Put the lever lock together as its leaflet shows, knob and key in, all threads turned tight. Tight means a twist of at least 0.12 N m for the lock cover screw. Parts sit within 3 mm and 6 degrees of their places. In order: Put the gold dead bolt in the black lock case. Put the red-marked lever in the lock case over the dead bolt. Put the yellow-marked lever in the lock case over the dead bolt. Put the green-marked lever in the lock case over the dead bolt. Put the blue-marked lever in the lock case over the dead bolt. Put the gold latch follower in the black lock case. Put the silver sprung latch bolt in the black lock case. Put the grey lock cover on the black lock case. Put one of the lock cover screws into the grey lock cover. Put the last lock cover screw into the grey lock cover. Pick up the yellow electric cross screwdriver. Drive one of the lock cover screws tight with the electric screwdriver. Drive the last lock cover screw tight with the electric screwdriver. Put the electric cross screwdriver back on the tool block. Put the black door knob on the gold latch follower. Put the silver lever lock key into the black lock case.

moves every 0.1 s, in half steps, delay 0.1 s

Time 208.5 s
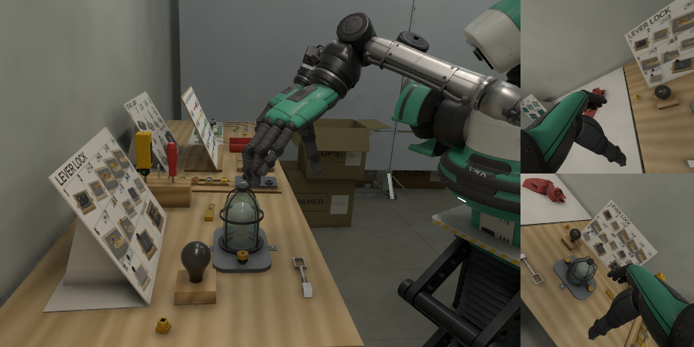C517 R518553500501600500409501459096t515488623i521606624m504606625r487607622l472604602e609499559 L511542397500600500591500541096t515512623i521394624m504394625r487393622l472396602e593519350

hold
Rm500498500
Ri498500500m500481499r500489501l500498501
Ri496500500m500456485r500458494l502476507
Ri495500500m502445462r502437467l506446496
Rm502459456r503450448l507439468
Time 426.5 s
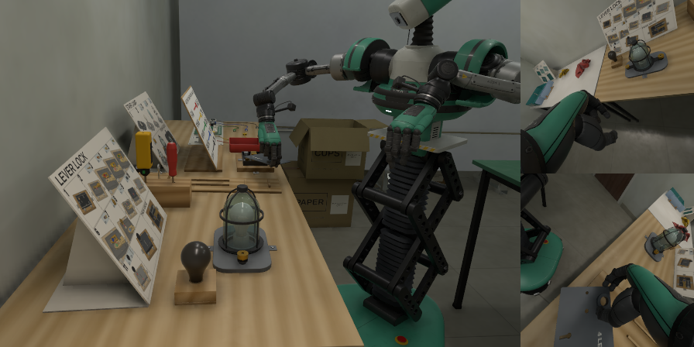C517 R512595600499598520519519404039t515521624i524575625m506574624r490543556l478541551e543520685 L583558475500600500580500560015t515474625i515432626m506457574r490460566l479461559e687522478

R458498583503538500500
R458498583503538500500
R458500583503538500500
R458500586503540500500
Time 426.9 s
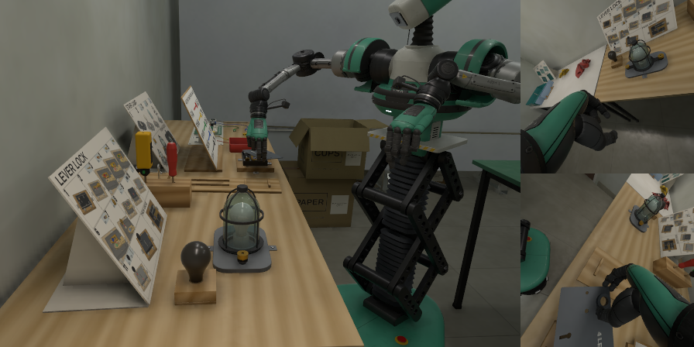C517 R503595617505598520491520402039t515521624i524575625m506574624r490543556l478541551e550511691 L583558475500600500580500560015t515474625i515432626m506457574r490460566l479461559e687522478

R460498584503540500500
R460498580502538501500
R468500566502534501500t501517496i498488498m501496500
R476502547503526500500
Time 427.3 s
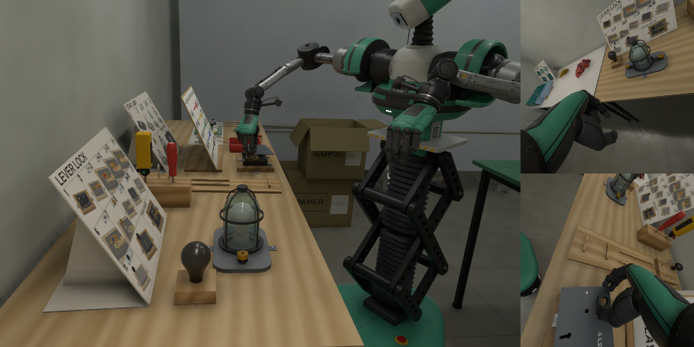C517 R495595633510598519467521408039t515521624i524575625m506574624r490543556l478541551e553506694 L583558475500600500580500560015t515474625i515432626m506457574r490460566l479461559e687522478

R482506532503516500500
R489514522
R495514514
R498508506
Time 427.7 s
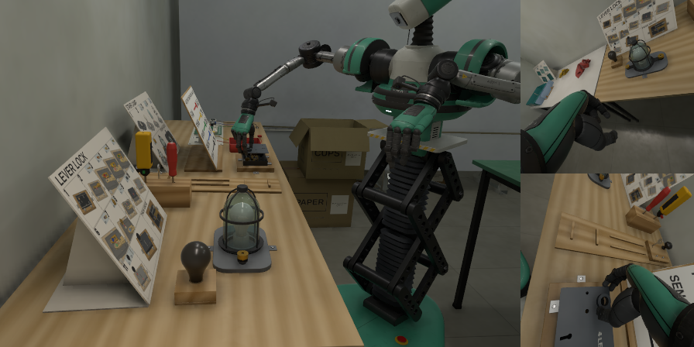C517 R491598641513598518455522413039t514521624i524575625m506575625r490543556l478541551e554506695 L583558475500600500580500560015t515474625i515432626m506457574r490460566l479461559e687522478

hold
hold
hold
R500504503496500502500
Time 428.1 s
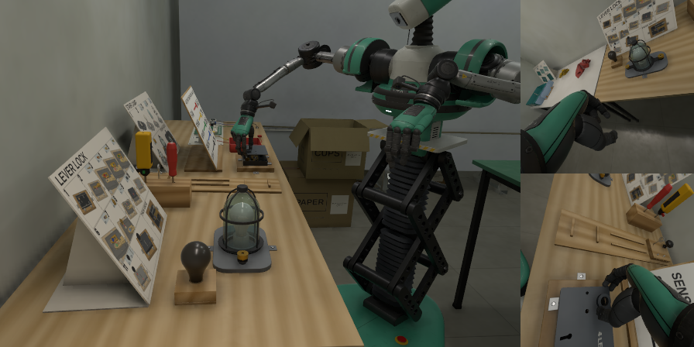C517 R491599641513598518455522413039t514521624i524575625m506575625r490543556l478541551e554506695 L583558475500600500580500560015t515474625i515432626m506457574r490460566l479461559e687522478

R501510506493500507500
R501516506
R502518504497500500500
R500512500
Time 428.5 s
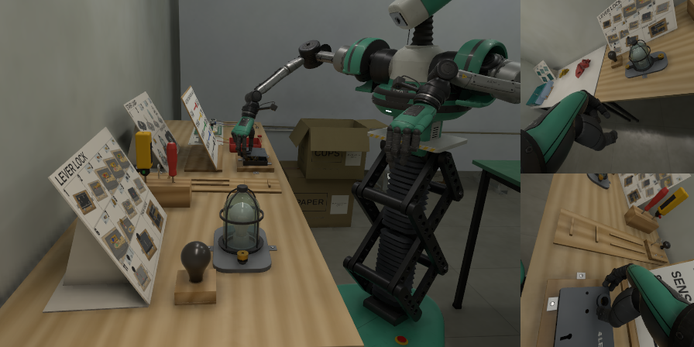C517 R491601642510599514454517413039t514521624i524575625m506575625r490543556l478541551e554506695 L583558475500600500580500560015t515474625i515432626m506457574r490460566l479461559e687522478

hold
hold
hold
hold
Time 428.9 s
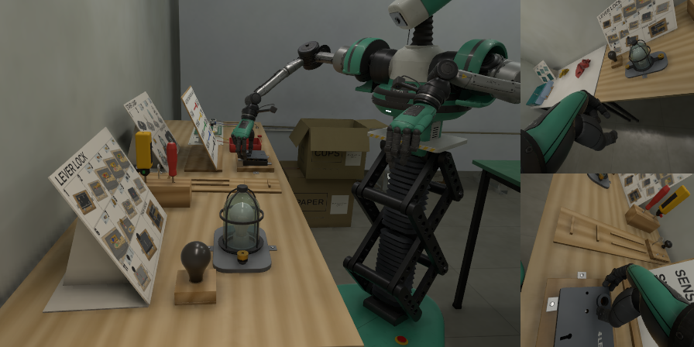C517 R491603642510599514454517413039t514521624i524575625m506575625r490543556l478541551e554506695 L582558475500600500580500560015t515474625i515432626m506457574r490460566l479461559e687522478

Rt501511498i500493499m500493498
Rm499493498
Rt499489504i502504502m500500501r500498510l501498509
Rt499493504i501502502m500499502
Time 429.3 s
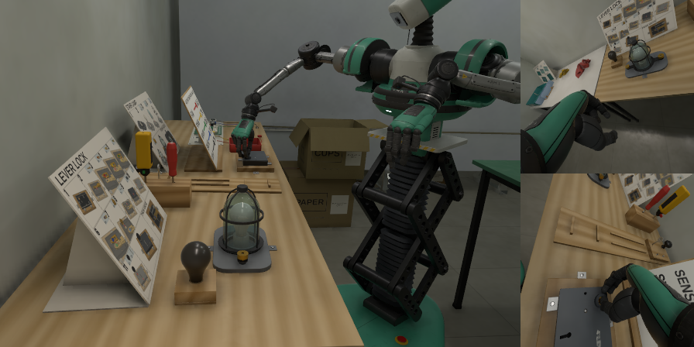C517 R491602642510599514454517413009t516540620i523561623m506566623r490543556l478541551e554506695 L583558475500600500580500560015t515474625i515432626m506457574r490460566l479461559e687522478

Ri501500502m500499502
Rt500502501i500497501m500496501
Rt500505500i500495500m500495500
Rt500505500i500494500m500495500
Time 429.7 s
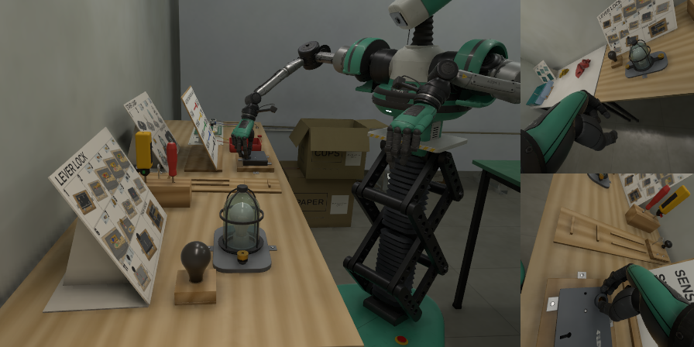C517 R491602642510599514454517413016t515533624i524563626m506565625r490541566l479539559e554506695 L583558475500600500580500560015t515474625i515432626m506457574r490460566l479461559e687522478

Rt500505500i500494500m500495500
Rt500505500i500494500m500495500
R502496501499502502500t500505500i500499500m500495500
R500488503497502505500t500506500i500500499m500499500e511496508
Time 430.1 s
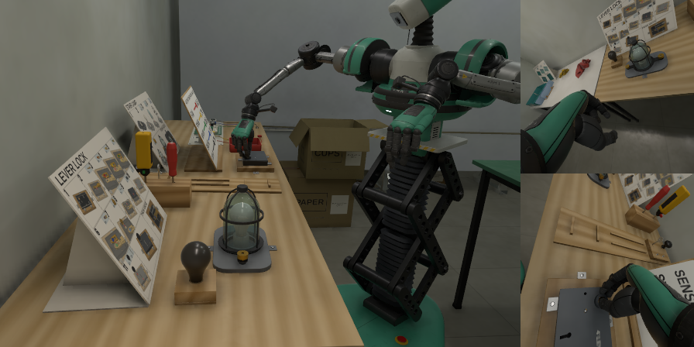C517 R491602642510599514454517413004t515538625i524556626m506558626r490541566l479539559e554506695 L583558475500600500580500560015t515474625i515432626m506457574r490460566l479461559e687522478

R500484503497502505500t500506498i499495498m500497498
R500488503t500507497i499493498m500495497r500500498l500500498
Rt501508496i499492498m500494497r500500497
Rt501508497l500500497
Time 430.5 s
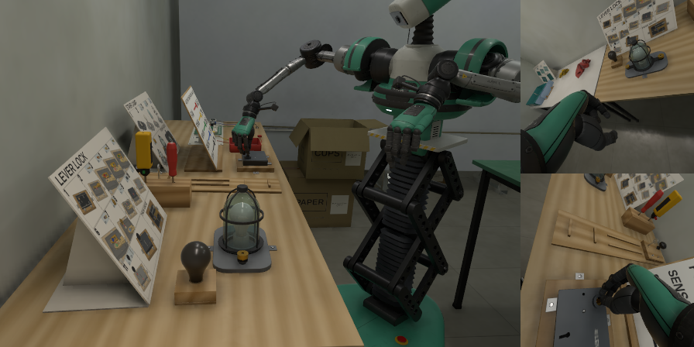C517 R491600642508599512453514413000t515544624i524553625m506555624r490541565l479539559e556505696 L583558475500600500580500560015t515474625i515432626m506457574r490460566l479461559e687522478

Rt501508497i498494498m500496499r500500497
L500500500
Rt501502498i499499499m500501500r499500500
Rt500492501i501507501m500507501r500500502l500500502
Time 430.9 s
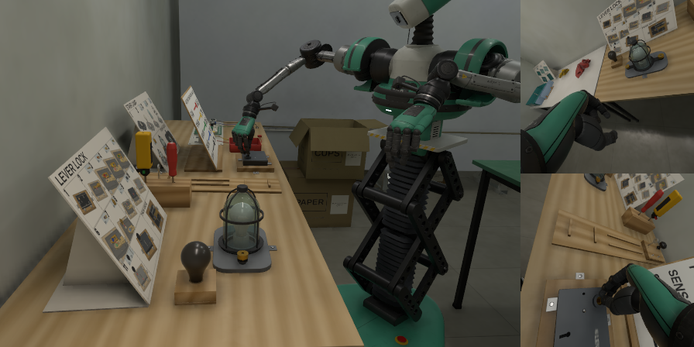C517 R491600642508599512453514413000t515544623i523552625m506553624r490541562l479539556e556505696 L583558475500600500580500560015t515474625i515432626m506457574r490460566l479461559e687522478

Rt500487501i501512501m500510501r500499503
Rt500487502i500510501r500499503
Rt500492501r500500502l500500502
Rr500500502
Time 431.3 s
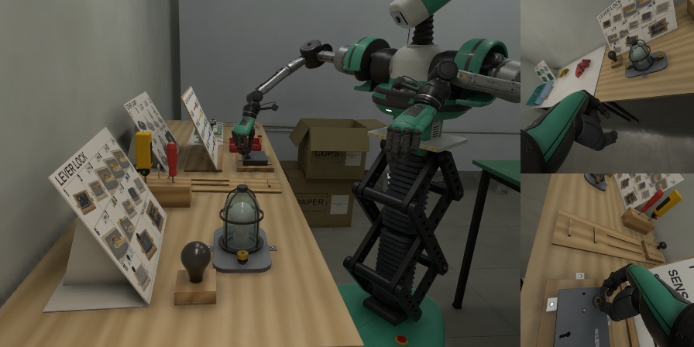C517 R491600642508599512453514413017t515531625i524563626m506563625r490540565l478539558e556505696 L583558475500600500580500560015t515474625i515432626m506457574r490460566l479461559e687522478

hold
R500494500
R500474500
R500454500
R500452500
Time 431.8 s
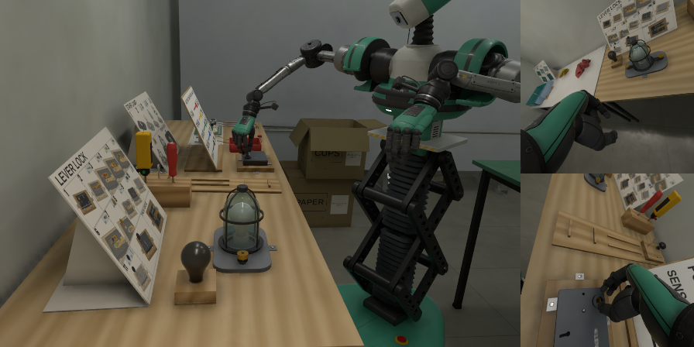C517 R491598642508599512453514413018t515530625i524563626m506563625r490540566l478539560e557504696 L583558475500600500580500560015t515474625i515432626m506457574r490460566l479461559e687522478

R500462500
R500478500
hold
hold
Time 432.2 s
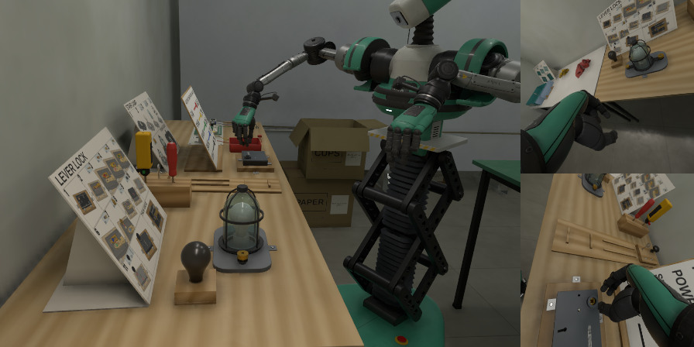C517 R491590642508599512453514413018t515530625i524563626m506563625r490540566l478539560e559501698 L583558475500600500580500560015t515474625i515432626m506457574r490460566l479461559e687522478

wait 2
Ri500501500
Rt500495501i500508501m499496497
Rt500481502i498522502m499484484
Rt500467501i497531501m499482468
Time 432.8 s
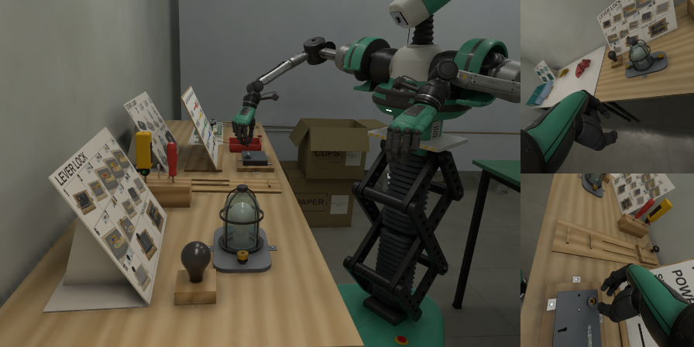C517 R491590642508599512453514413026t515524626i523573627m506556619r490540566l478539560e559501698 L583558475500600500580500560015t515474625i515432626m506457574r490460566l479461559e687522478

Rt500465498i493532497m499487459
Rt500475496i494521495m501496469
Ri495510497
Rm501500494
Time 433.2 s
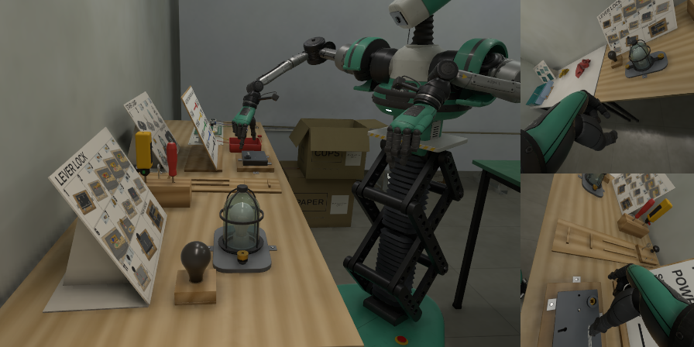C517 R491590642508599512453514413068t515490624i517603625m506544578r490540566l478539560e559501698 L583558475500600500580500560015t515474625i515432626m506457574r490460566l479461559e687522478

Rm500500497
hold
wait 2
R495492494
R478476479500498503500
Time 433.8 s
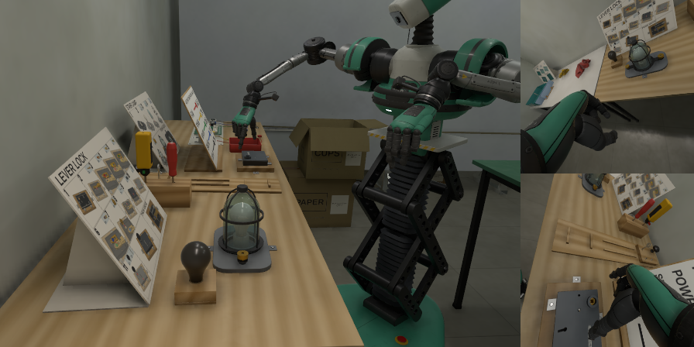C517 R491590642508599512453514413072t515487623i515605624m506544574r490540566l478539560e559501698 L583558475500600500580500560015t515474625i515432626m506457574r490460566l479461559e687522478

R456452459501496506500
R436422442501496508500
R423392433502500511500
R416366432503506512500
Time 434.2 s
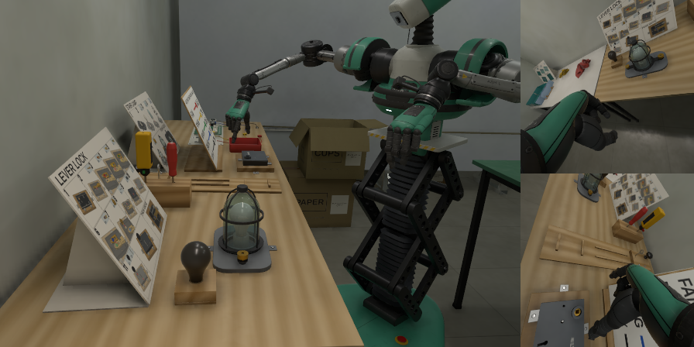C517 R480577633503599513454513412072t515487623i515606624m506544574r490540566l478539560e553507694 L583558475500600500580500560015t515474625i515432626m506457574r490460566l479461559e687522478

R418346439501514513500
R428332453498524513500
R442332471493532510500
R459346488488538506500e456518449
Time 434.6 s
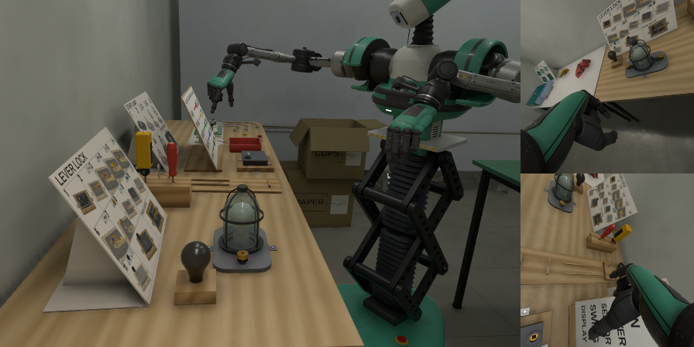C517 R464544621496599512442508419072t515487623i515606624m506544574r490540566l478539560e541513683 L583558475500600500580500560015t515474625i515432626m506457574r490460566l479461559e687522478

R476368500486538500500e463514452
R487398508485534497500e468512455
R496426509488526496500e477506467
R500460507493516495500e486504478
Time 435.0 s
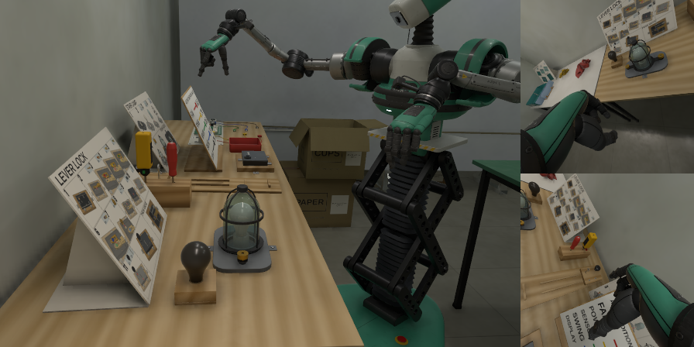C517 R459518621498600502423500436072t515487623i515606624m506544574r490540566l478539560e535516674 L583558475500600500580500560015t515474625i515432626m506457574r490460566l479461559e687522478

R499482504497506498500e490502486
hold
hold
hold
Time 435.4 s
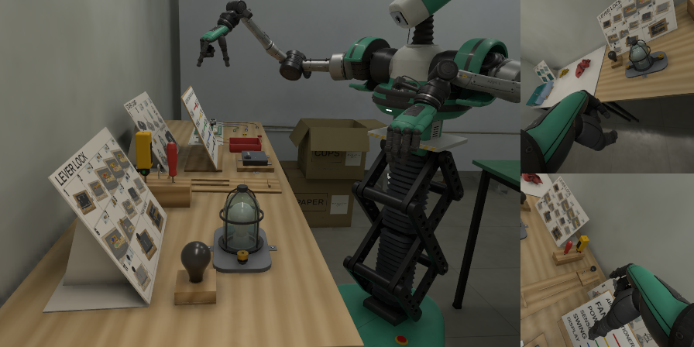C517 R459515622500600500420500440072t515487623i515606624m506544574r490540566l478539560e534516672 L583558475500600500580500560015t515474625i515432626m506457574r490460566l479461559e687522478

hold
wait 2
B502501501
B507502503
B512504506
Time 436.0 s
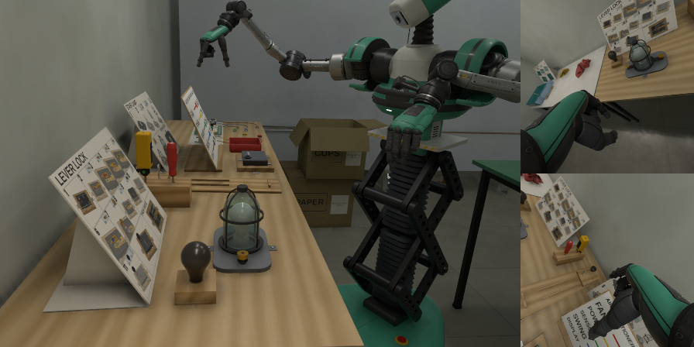C517 R458515620500600500421500439072t515487623i515606624m506544574r490540566l478539560e533516671 L583558474500600499580500560015t515474625i515432626m506457574r490460566l479461559e687522477

B517506508
B521507510
B526508512
B529510514
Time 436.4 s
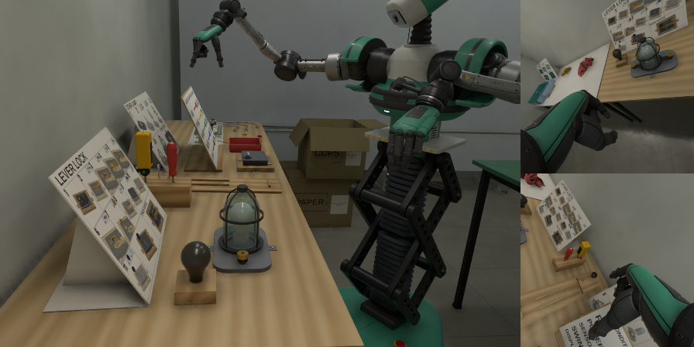C517 R453515609500600500422500437072t515487623i515606624m506544574r490540566l478539560e528516664 L581558466500600500578500562015t515474625i515432626m506457574r490460566l479461559e685522473

B533512516
B536513518
B539513519
B541514519
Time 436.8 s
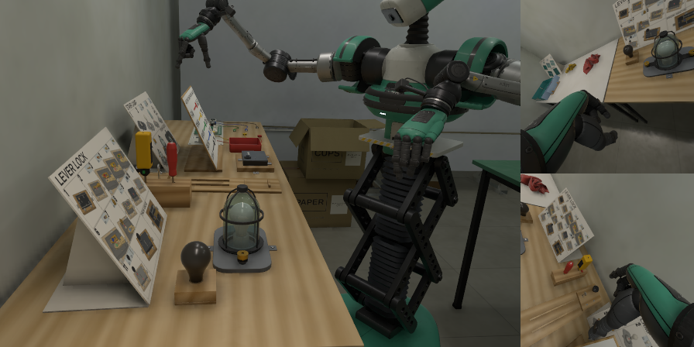C517 R443515584500600500426500433072t515487623i515606624m506544574r490540566l478539560e514516641 L579558448500600500575500566015t515474625i515432626m506457574r490460566l479461559e682522461

B542514520
B543515521
B543515521
B543515520
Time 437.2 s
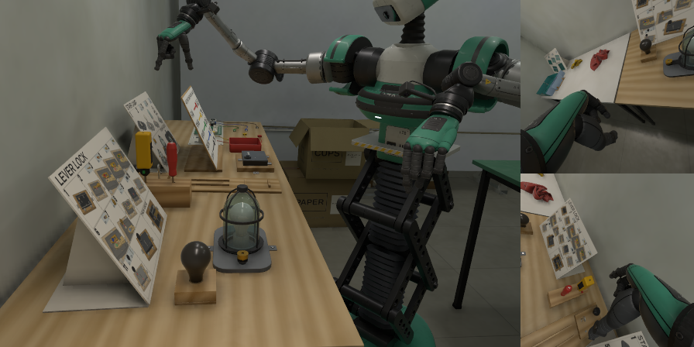C517 R434515560500600500429500429072t515487623i515606624m506544574r490540566l478539560e504516624 L577558432500600500571500570015t515474625i515432626m506457574r490460566l479461559e680522451

B542515520
B541514519
B539513518
B536512517
